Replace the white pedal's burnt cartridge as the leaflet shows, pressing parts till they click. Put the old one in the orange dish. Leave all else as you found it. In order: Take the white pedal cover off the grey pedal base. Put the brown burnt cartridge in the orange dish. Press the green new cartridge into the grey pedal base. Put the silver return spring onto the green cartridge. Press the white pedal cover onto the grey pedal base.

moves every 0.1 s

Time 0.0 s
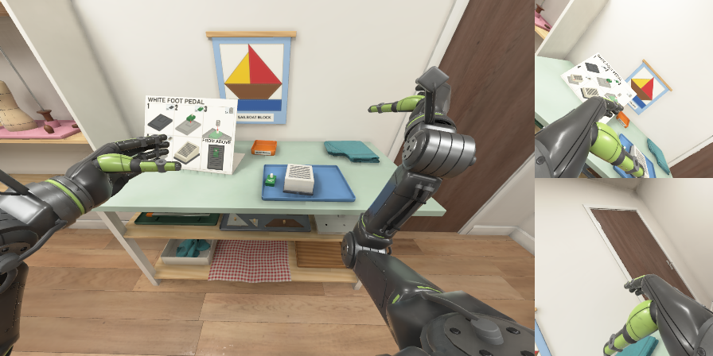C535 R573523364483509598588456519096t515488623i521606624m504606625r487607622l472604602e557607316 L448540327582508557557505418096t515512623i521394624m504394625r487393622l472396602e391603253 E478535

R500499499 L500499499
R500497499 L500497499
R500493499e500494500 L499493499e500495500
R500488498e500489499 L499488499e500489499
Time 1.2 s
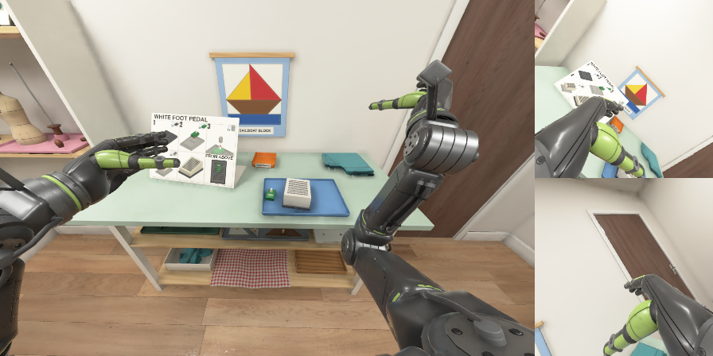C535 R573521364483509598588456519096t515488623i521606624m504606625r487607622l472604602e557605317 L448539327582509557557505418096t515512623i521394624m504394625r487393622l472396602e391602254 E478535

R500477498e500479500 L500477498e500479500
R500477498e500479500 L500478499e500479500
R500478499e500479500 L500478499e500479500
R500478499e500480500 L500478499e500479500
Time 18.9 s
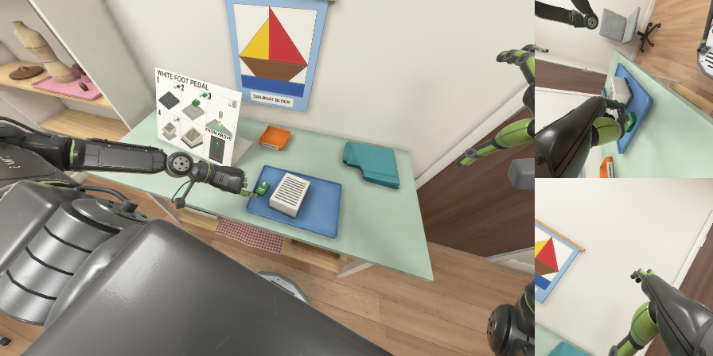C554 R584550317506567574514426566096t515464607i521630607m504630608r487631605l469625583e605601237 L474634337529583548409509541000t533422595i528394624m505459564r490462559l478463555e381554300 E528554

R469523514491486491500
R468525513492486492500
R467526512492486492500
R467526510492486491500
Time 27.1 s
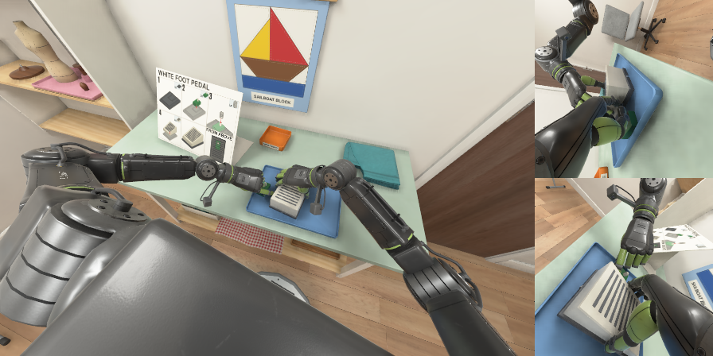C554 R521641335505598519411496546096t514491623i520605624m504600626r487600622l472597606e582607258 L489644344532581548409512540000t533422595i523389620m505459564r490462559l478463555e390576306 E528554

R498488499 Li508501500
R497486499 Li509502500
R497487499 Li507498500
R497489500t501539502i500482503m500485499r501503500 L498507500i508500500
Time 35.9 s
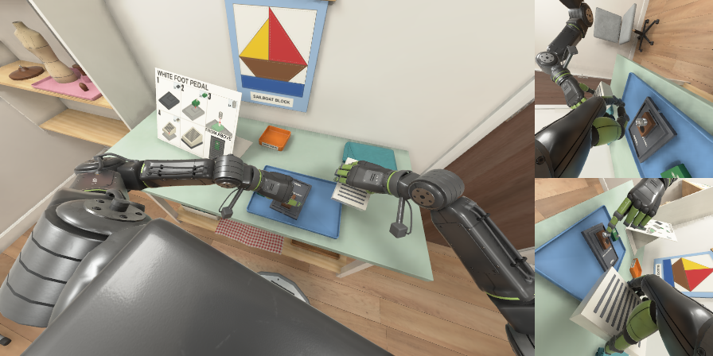C554 R569620328526584548412501547096t514490623i521603625m504599626r487600621l473591609e608598233 L511626326528580554410501544000t533422595i529390621m505459564r490462559l478463555e400589311 E528554

R523497496506500497500 L520499499
R511497498503500498500 L509499500501501500500
hold
L499499499
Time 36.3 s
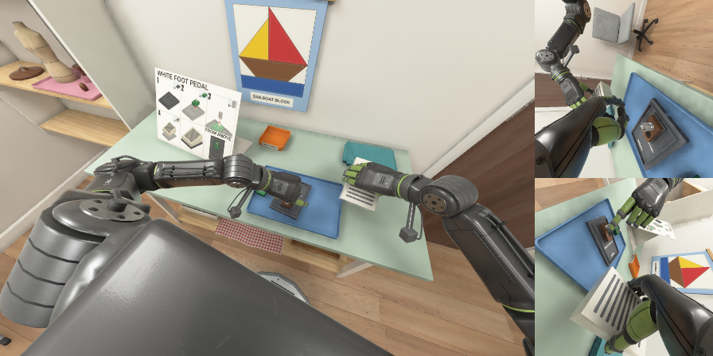C554 R573620328528581551412501547096t514490624i521604625m504599626r487599621l473591608e611597228 L515626326528579554411500545000t533422595i529390621m505459564r490462559l478463555e406593313 E528554

hold
hold
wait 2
L499500500
hold
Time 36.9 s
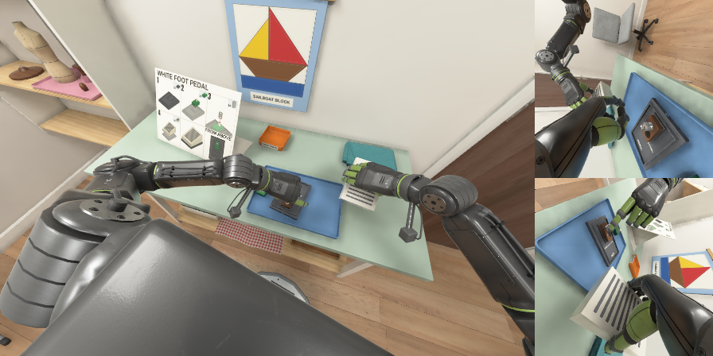C554 R573620328528581551412501547096t514490624i521604625m504599626r487599621l473591608e611597228 L515626326528579554411500545000t533422595i529390621m505459564r490462559l478463555e406593313 E528554

hold
Rt500544502i499479504r501490502
hold
Lt500502502i499500500
Lt498516516i495501501m500500501
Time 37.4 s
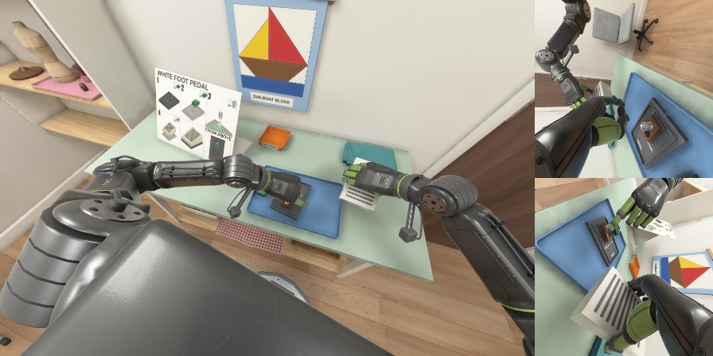C554 R573620328528581551412501547096t515490624i520604625m504599626r488599622l473591608e611597228 L515626326528579554411500545000t533422595i529390621m505459564r490462559l478463555e406593313 E528554

Rr500492501 Lt493542529i491502502m501499505r500500502l501499501
Lt487567527i490503502m501498507r500499505
Lt486571512i492503502m501499506l501499504
Lt489547500i495502501m500498505
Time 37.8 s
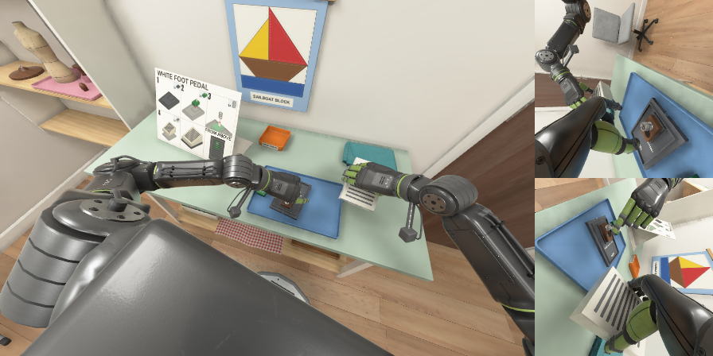C554 R573620328528581551412501547096t515491624i520604624m504599626r487599622l473592608e611597228 L515626326528579554411501545047t521488627i518393623m506458571r490461563l479462556e406593313 E528554

Lt494525496r500499502
hold
Lr500499501l500499501
L500501499t499487501i499512502r500499501
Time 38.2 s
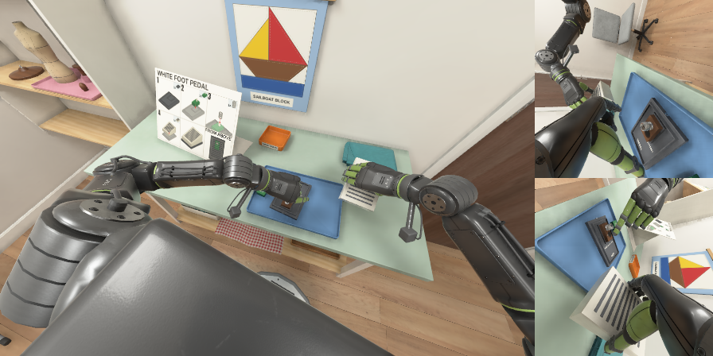C554 R573620328528581551412501547096t515491624i520604624m504599626r487599622l473592608e611597228 L515626326528579554411500545072t516512623i515394624m506457574r490460565l479461559e406593313 E528554

L500504500i500512502
L501507501499500499500t500486501i500515501
L501508501t500489500i500511500
L500508501500500499500t500488500i500511500
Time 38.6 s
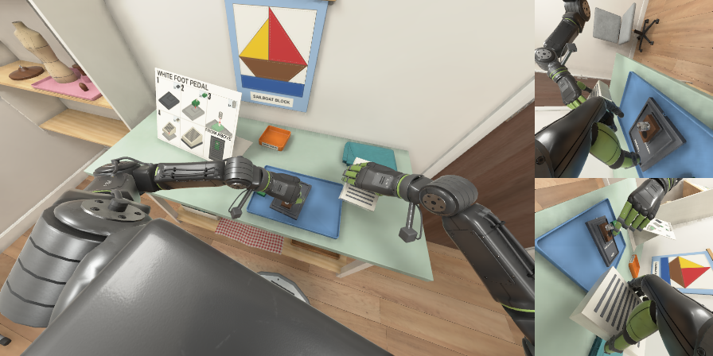C554 R573620328528581551412501547096t515491624i520604624m504599626r487599622l473592608e611597228 L515629327528580554411502545045t515495625i515412626m506457574r490460566l478461560e406594312 E528554

Rt499543502i499480503m501479499r501491501 L501507501500500498500t500489500i500511500
L501507501t500497500i500503500
L501508501499500499500t501485498i501516498m500500498r500500498l501500498
L501508501499500499500t500498500i500504500m500500501r500500501l501500500
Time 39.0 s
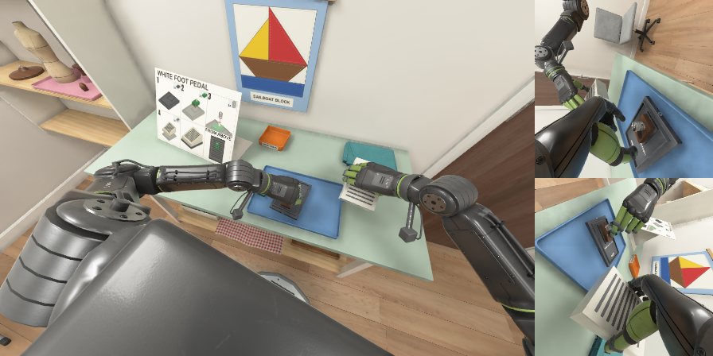C554 R573620328528581551412501547095t515491624i520602624m504599626r487599622l473592608e611597228 L516633328530579553411504545028t515483624i515424625m506457573r490460565l478461559e405595311 E528554

L501508500t500499500m500500501r500500501
L500508500500500499500l500500501
L500507500
L500508500
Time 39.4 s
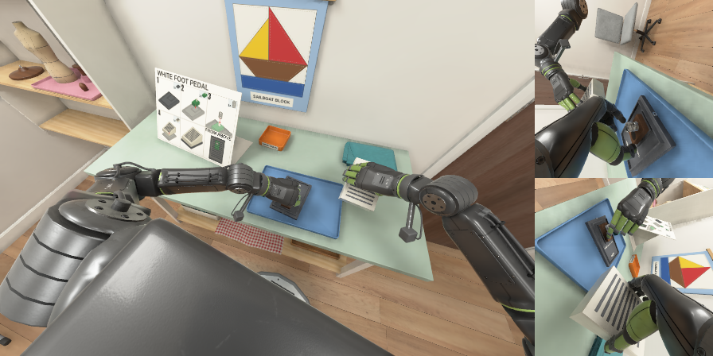C554 R573620328528581551412501547095t515491624i520602624m504599626r487599622l473592608e611597228 L516637328531579553411505545026t515482624i515425626m506457574r490460566l479461560e405596310 E528554

L500508500
L500508499
L500508499
Rt499542502i500483503 L500507499
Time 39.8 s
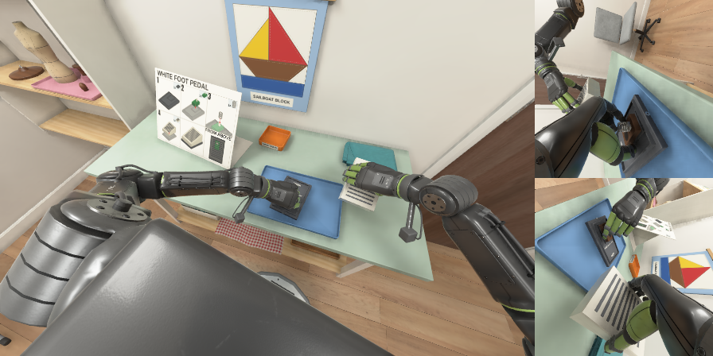C554 R573620328528581551412501547095t515491624i520602624m504599626r487599622l473592608e611597228 L516641329531579553411505545026t515482624i515425626m506457574r490460566l479461560e405597309 E528554

L499507499
L499508499500500500500
L498508499
Lm500500503
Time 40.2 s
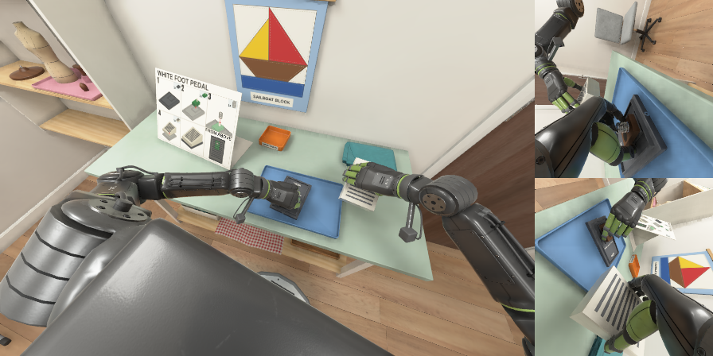C554 R573620328528581551412501547095t515491624i520602624m504599626r487599622l473592608e611597229 L517641329532578553411506545027t514482624i515425626m506457571r490460566l479461560e406598309 E528554

Lt501499500m500499504
hold
Lt501494500i500506500m500500503
Lt501495500
Lt501495500i500506500
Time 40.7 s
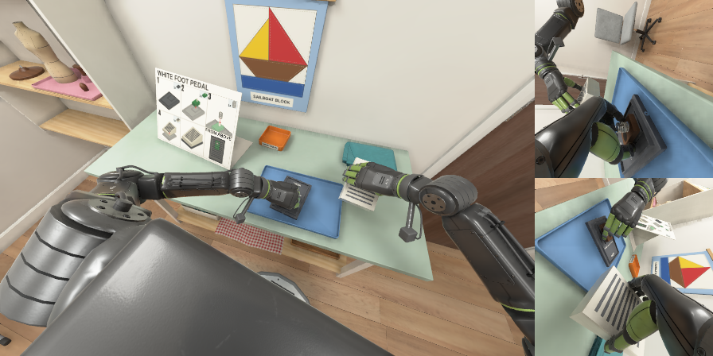C554 R573620328528581551412501547095t515491624i520602624m504599626r487599622l473592608e611597229 L517641329532579553411506545022t514480624i515429626m506457571r490460566l479461560e406598309 E528554

Rt498541502m501478499r500490502 Lt501500500i500506500
Li500506500
Lt501494499i500506498
Ri501484503r500491501 Lt502490498i501508497m500500501r500500498l500500498
Lt502487498i502510497m500499500r500500497
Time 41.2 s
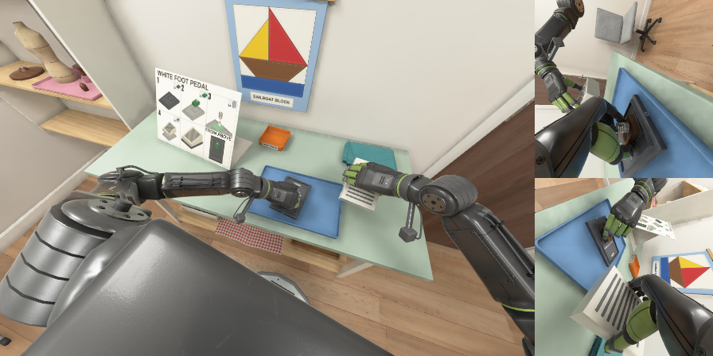C554 R573620328528581551412501547095t515491624i520602624m504599626r487599623l473592608e611597229 L517641329532579553411506545020t514479624i515433625m506457571r490460566l479461560e406598309 E528554

L497507499499500500500t502488498i501511498m500500499r500500497l501500497
L496507499498499498500t502488498i501512497m500500499r500500497
L496507499497499497500t503487498i502514497m500501499r500499498l500499498
L496506500497500496500t504486498i502515496m500500499r500499498
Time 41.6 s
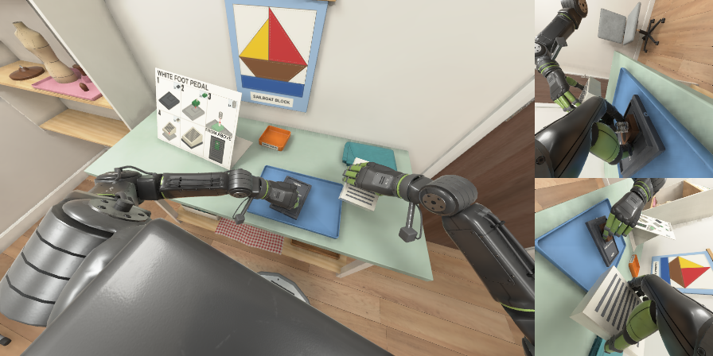C554 R573620328528581551412501547095t515491624i521602624m504600626r487600623l473592608e611597229 L516642329534579552411509545018t512477624i515433625m506456569r490460562l479461556e404597309 E528554

L496506500497500495500t506485497i503516495m500500499r500499498l500499498
L496506500497500495500t507484497i503518495
L497506500497500496500t508484497i503520494m500500499
L497506500496500495500
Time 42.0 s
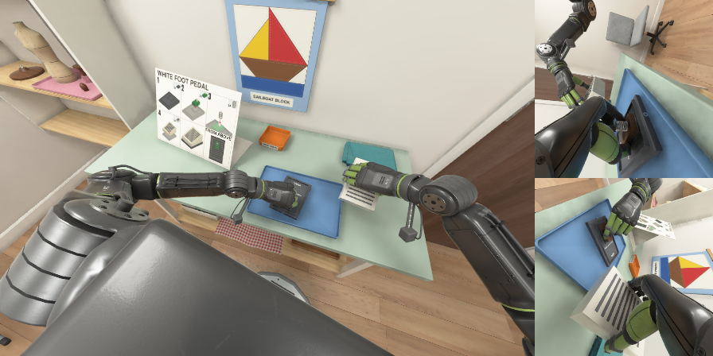C554 R573620328528581551412501547095t515491624i521602624m504600626r487600623l473592608e611597229 L516642329540577549412517544017t510475623i515432626m506456567r490459560l478459554e402596308 E528554

L496506500496500495500t509483496i503523492m500500499r500499499l500500499
L497506501496500495500
L497507500496501495500t511481496i504525492m500500499r500499498
L496507501497500496500
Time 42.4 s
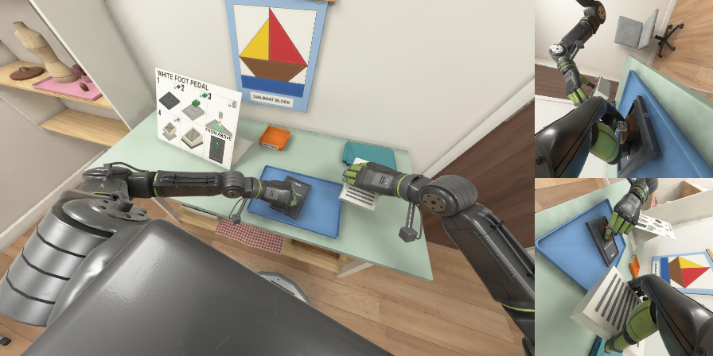C554 R573620328528581551412501547095t515491624i521602624m504600626r487600623l473592608e611597229 L516641329546576546414525544016t509475623i515432626m506456566r490458559l478459553e400593309 E528554

L497508501497500498500t512479495i505526491m500500499l500499499
L498508500498500499500t512479494i505529489m500500499
hold
Lt512478494i502530488m500500498r500500499l501500499
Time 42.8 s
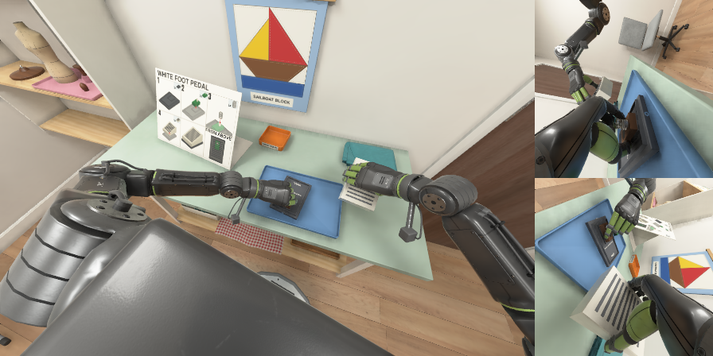C554 R573620328528581551412501547095t515491624i521602624m504600626r487600623l473592608e611597229 L515641330549575545415529543015t510473623i518431626m506456565r490458558l478459552e400592309 E528554

Li502531488
L499505498499500502500
Rt497540503m500477500 L500501499500500504500t514478493r499499499
L500498497501501506500i500532487
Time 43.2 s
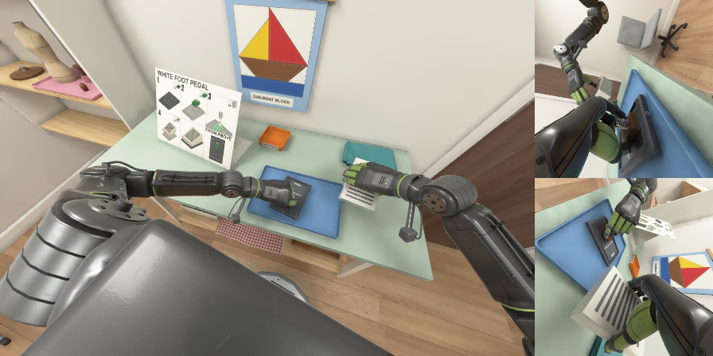C554 R573620328528581551412501547096t515491624i521602624m504600626r487600623l473592608e611597229 L516641330547575546414527543015t513473623i521431626m506456563r490457557l479459552e400592308 E528554

L500495496502501506500t510478493i499534486
L501492496502501507500
L501491497503500507500t507475492i501531487m500499499r500500499l500499499
L501491498504500507500t504476493i502525490
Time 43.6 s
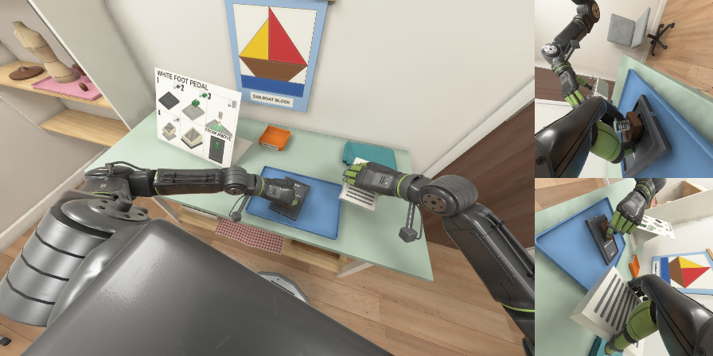C554 R573620328528581551412501547096t514490623i521602625m504599626r487599623l473592608e611597228 L516639329540578548412518545017t520477624i517434626m506455563r490457556l478459551e402594309 E528554

L501492498503500506500t499484496i502516495
L501494499502500504500t495488498i502511497
L501497499t494487498
Li502512497
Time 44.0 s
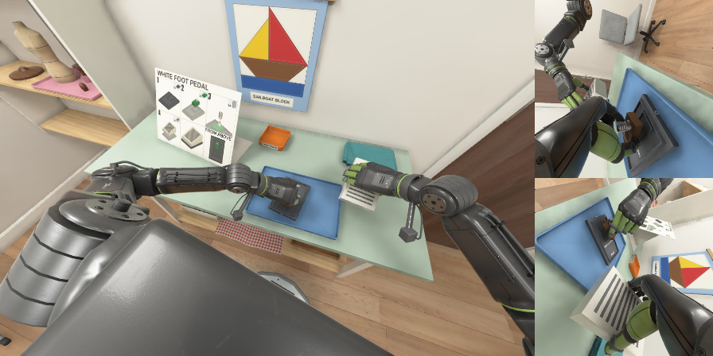C554 R573620328528581551412501547096t514490623i521602625m504599626r487599623l473592608e611597228 L516636329534579551411509545019t519478625i515434625m506455562r490457556l478458551e404595310 E528554

Rt499541503m501478499 Lt498486497
hold
L500494499500499500500
L500485499500496501500
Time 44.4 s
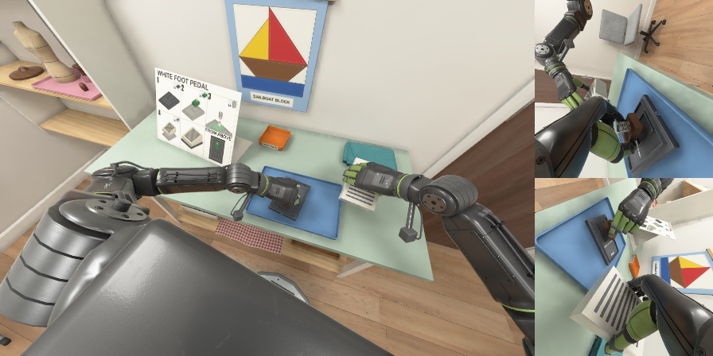C554 R573620328528581551412501547096t514490624i521602625m504599626r487599623l473592608e611597228 L516635329534579551411509544018t517478625i515434625m506455562r490457556l478458551e404595310 E528554

L499478507500493501500
L498478522500490502500
L497484537500487503500
L496492547500486503500
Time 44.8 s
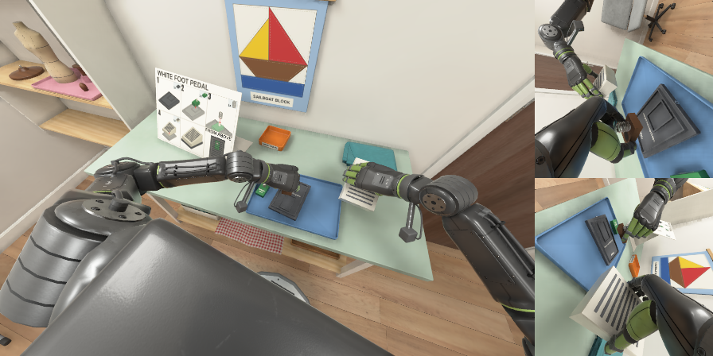C554 R573620328528581551412501547096t514490624i521602625m504599626r487599623l473592608e611597228 L515627338523580555405507531018t517478625i515434625m506455562r490457556l478458551e406594313 E528554

L495497552500487502500
Rt500540503m500478499 L495499554500487502500t499486497i502513496
L495499553500487502500t499485496i502515495
L495499553501487502500i502515496
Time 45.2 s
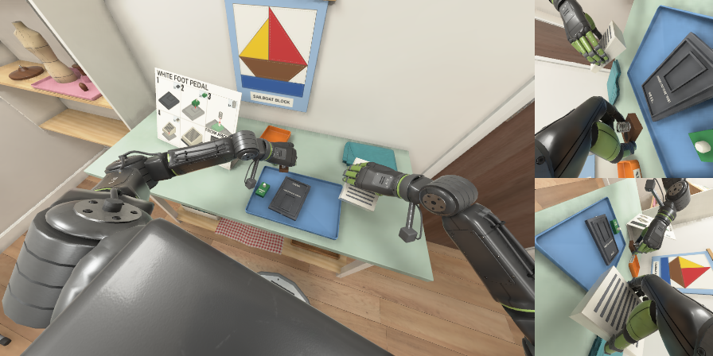C554 R573620328528581551412501547096t515490624i521602624m504599626r487599623l473592608e611597228 L512627362509581558401504511018t516478625i515434625m506455562r490457556l478458551e412593317 E528554

L495498553501487503500t500482496i502517495
L494498553500486503500t501479495i503519494
L495498553500486502500t502476493i504522492
L495499553501487502500t502474492i505525490
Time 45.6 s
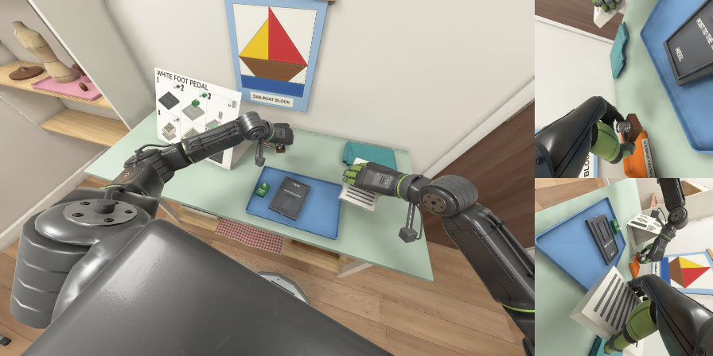C554 R573620327528581551412501547096t515490624i521602624m504599626r487599623l473592608e611597228 L509627386494582557400500490018t515477624i515434625m506455562r490457556l478458551e421593322 E528554

L495499553501487502500t502471491i505527489
L495499553501487503500
L495501547501488503500t504472491i500527489
L496505537501489502500t508472491
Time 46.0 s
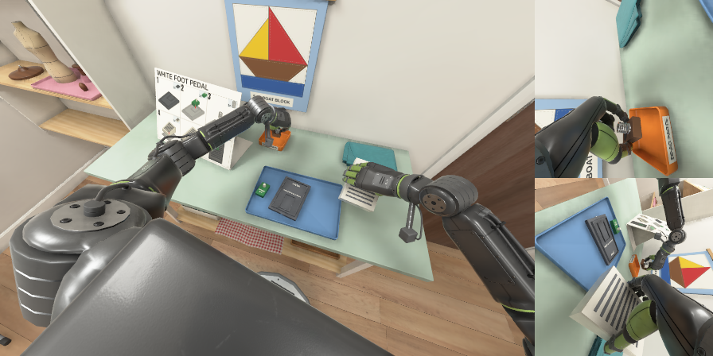C555 R573620327528581551412501547096t515490624i521602624m504599626r487599623l473592608e611597228 L506627408480581555404496471015t509475624i527436625m506455562r490457556l478458551e434591328 E528554

L498510523501491502500t510473491i493527488
L500515509501494501500t514474492i489526488
L500513501501497501500
Lt515476493i497525490
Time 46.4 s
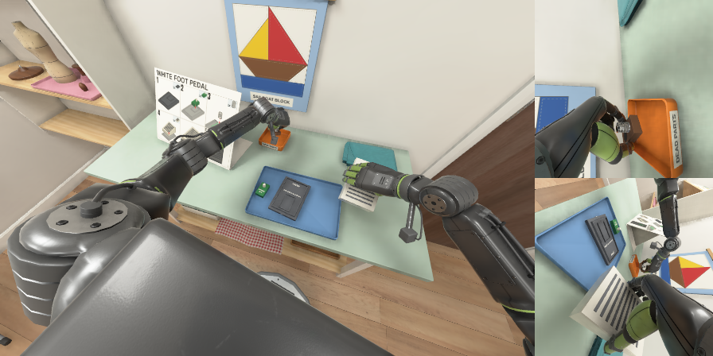C555 R573620327528581551412501547096t515490624i521602624m504599626r487599623l473592608e611597228 L505633415473581552408494462018t516478624i515435625m506455562r490457556l478458551e441592329 E528554

Lt506482496i502514496
Lt498486497i500510497
Li498512496
L500500498501499500500t496486497i501511497
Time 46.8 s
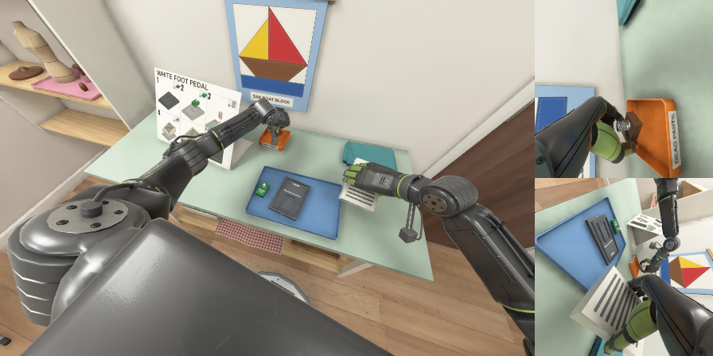C555 R573620327528581551412501547096t515490624i521602624m504599626r487599623l473592608e611597228 L505633415473581553408494462018t520478625i515434625m506455562r490457556l478458551e441592329 E528554

L501502498503500502500i502512497
L501506498504500504500
L501509498504500505500
L501512498503500504500
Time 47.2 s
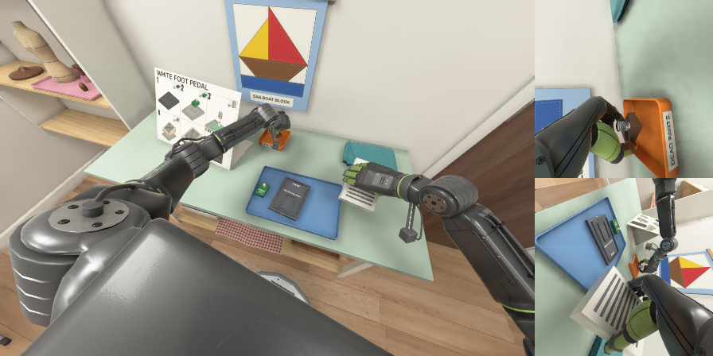C554 R573620327528581551412501547096t515490624i521602624m504599626r487599623l473592608e611597228 L506636415469577556408492461018t518477624i515434625m506455562r490457556l478458551e442594328 E528554

L500514498
L500514498501500500500t499487497i502513496
L499510498
L499507499
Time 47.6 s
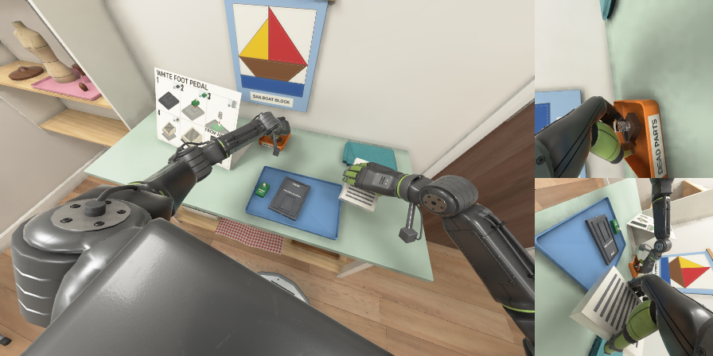C555 R573620327528581551412501547096t515490624i521602624m504599626r487599623l473592608e611597228 L506642414468575558408491461018t517477624i515434625m506455562r490457556l478458551e444596326 E528554

L499505499
Rt498540503i500485504r501490501 L500504499
Lt499487497
Lt499485497i502514496
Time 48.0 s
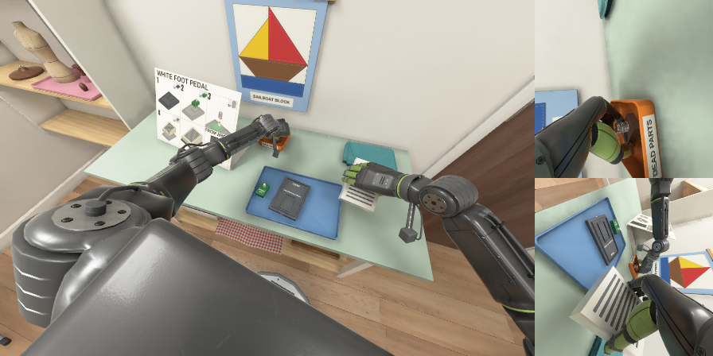C554 R573620327528581551412501547096t515490624i521604625m504599626r487599623l473592608e611597228 L506644415468575558408491461019t516478624i515434625m506455562r490457556l478458551e444597326 E528554

Lt499482496i503517495
Lt500479495i503519494
L500501499t501474493i504523492
L500503499t502472491i505526490
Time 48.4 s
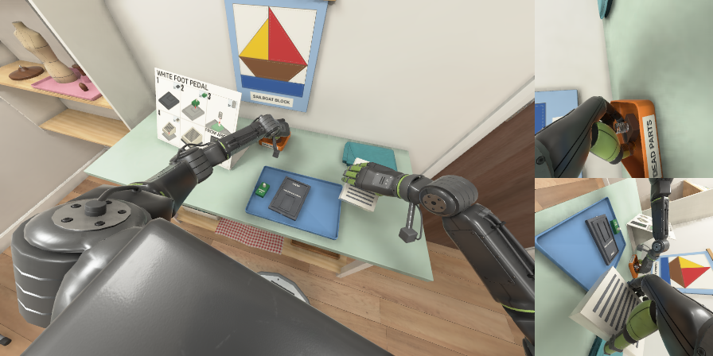C554 R573620327528581551412501547096t515490623i521604625m504599626r487599623l473592608e611597228 L506644415468575558408491461018t515478624i515435625m506455562r490457556l478458551e444597326 E528554

L499504499t502471491i505527490
L499504498
Lt504471491
Lt508470491
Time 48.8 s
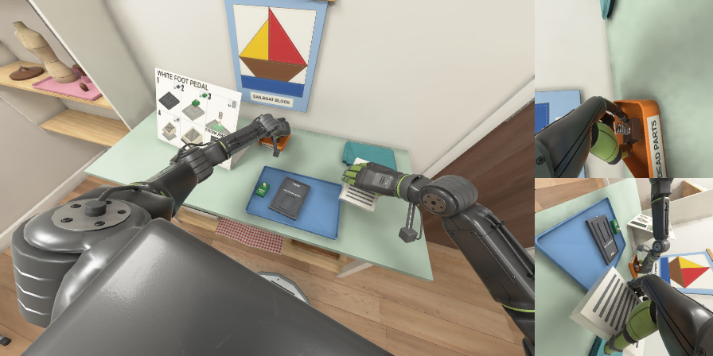C554 R573620328528581551412501547096t515490623i521604625m504599626r487599623l473592608e611597228 L506643416469575559408493461016t509477624i524437625m506455562r490457556l478458551e445596327 E528554

Lt512471491
L497506497t506485497i495513495
L497502497t499500500i499500500
L497495498t499501499i502498500
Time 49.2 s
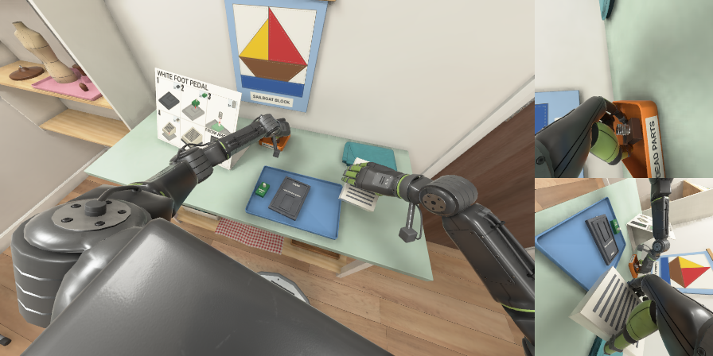C554 R573620328528581551412501547096t515490623i521604625m504599626r487599623l473592608e611597228 L506643415469575558408492461019t509479624i521437625m506455562r490457556l478458551e444597327 E528554

L498486500t499503499i503496500
L500477499t502507500i501491501m500501503r500501502l500501501
L499471499500499500500t504506501i496488501m500502507r501503503l501503503
L498470493499497499500t505502501i495492500m500502507r500501505l500502504
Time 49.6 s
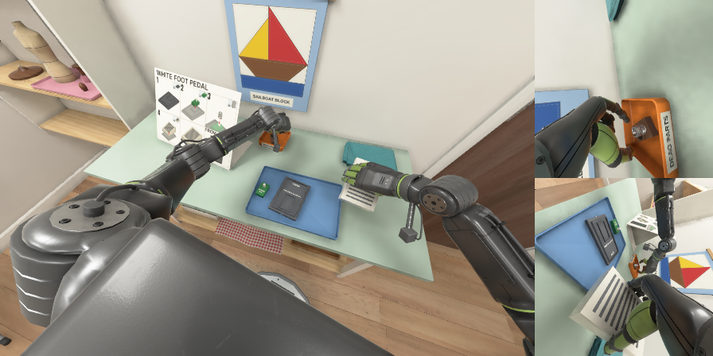C555 R573620327528581551412501547096t515490623i521604625m504599626r487599623l473592608e611597228 L506635415468575558409491461029t510485624i523427626m506456566r490459557l478459552e442594328 E528554

L498471484499494498500t504499500i493496499m500501507r500501504l500500505
L496478473499491497500m500500505l501501505
L494489460498490497500i497499500r500500502l501501504
L492497452498490497500m500499502r500500502
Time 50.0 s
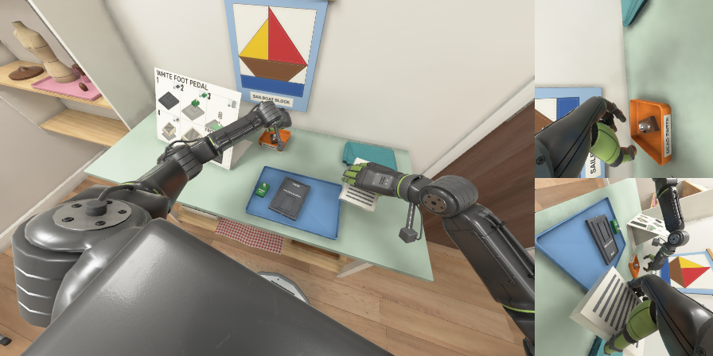C555 R573620327528581551412501547096t515490623i521604625m504599626r487599623l473592608e611597228 L504626403465578552413494450029t514484624i516423625m506457573r490459562l479461558e436595326 E528554

L492499449498491497500t501500500i499500500r500500502
L492499450498491498500m500500501r500500502l500500501
L492499450498490498500r500500502
L492499450498490498500r500500502
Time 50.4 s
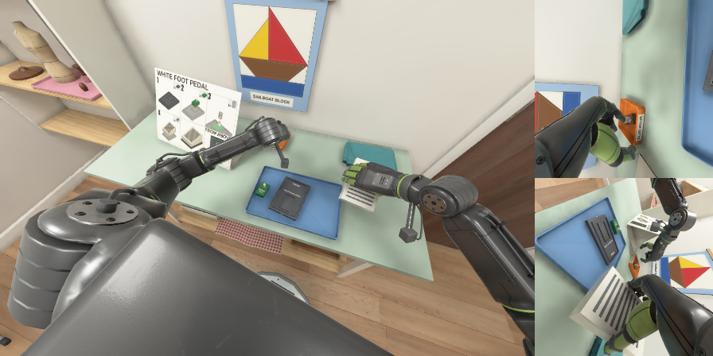C554 R573620327528581551412501547096t515490623i521604625m504599626r487599623l473592608e611597228 L501626381462581545421497439029t515484624i515423625m506456574r490459565l478461559e429601320 E528554

L492500450498490497500
L492500450498490497500
L492499450498491498500e498511489
L493499451498491498500e501511490
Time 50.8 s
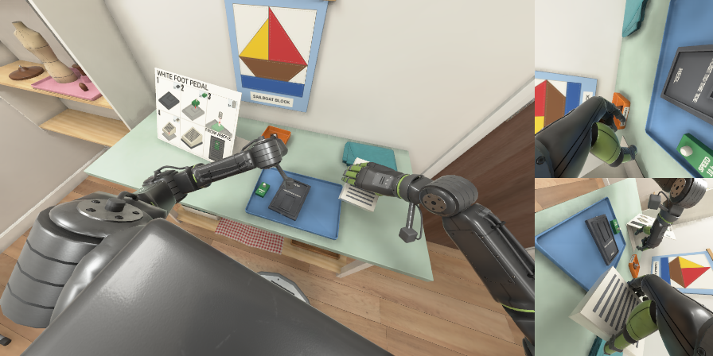C554 R573620328528581551412501547096t515490623i521604625m504599626r487599623l473592608e611597228 L497626359461584538430499429029t515484624i515423625m506457574r490459566l478461560e426606314 E528554

L493500455498491498500
L495506464498492498500
L497515478499493498500
L499519489499494499500
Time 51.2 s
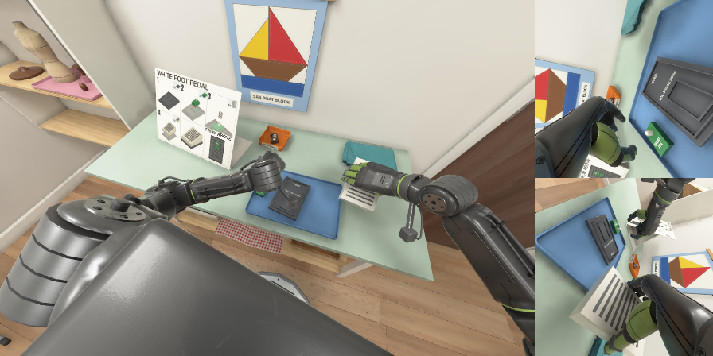C554 R573620328528581551412501547096t515490623i521604625m504599626r487599623l473592608e611597228 L495628345460586532438501421029t515484624i515423625m506457574r490459566l478461560e426612309 E528554

L499518496499496499500
L500513499499498499500
hold
hold
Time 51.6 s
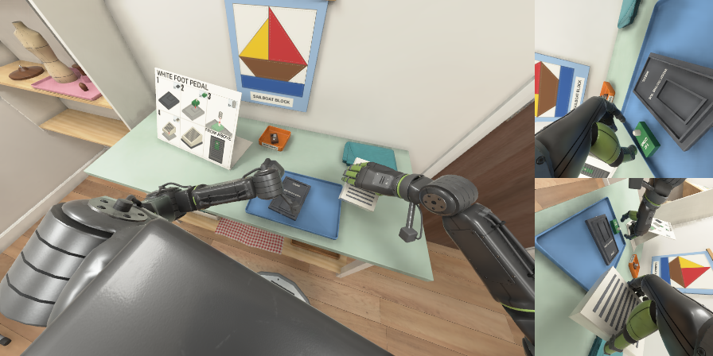C554 R573620328528581551412501547096t515490623i521604625m504599626r487599623l473592608e611597228 L495635344460587529442500418029t515484624i515423625m506457574r490459566l478461560e426614306 E528554

hold
L499503499501499501500t500495500i500505500
L498508498501498501500
L498509498i500505500
